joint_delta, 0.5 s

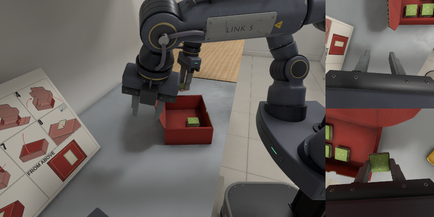R joints -7 24 9 96 -26 58 7, 493 -150 111, 16 6 -99, 35 -94 0, 42. L joints -17 36 -27 58 15 78 -101, 606 205 203, 19 -30 -94, -98 2 -21, 42. Torso joints 442. Base. Camera 550 616 468, 4 -85 -53, -100 -3 -2

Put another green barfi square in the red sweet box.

R338627464394471529802497 L500499500501500500500500 B500500500
